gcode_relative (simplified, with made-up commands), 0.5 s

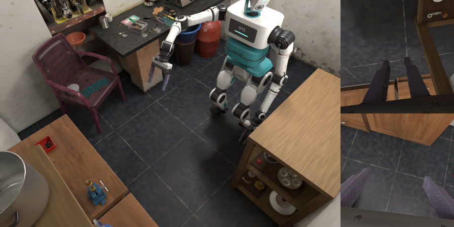R 721 -201 948, 48 6 -87, 12 -99 0, 109. L 327 315 392, 62 0 -79, 0 100 0, 30. Base. Camera 1354 714 2040, -39 -48 -79, -74 67 -5

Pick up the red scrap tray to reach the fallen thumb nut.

T1 G91 G1 X-0.4 Y0.1 Z0.4
M100 (base) 77.0 -0.3 -0.9
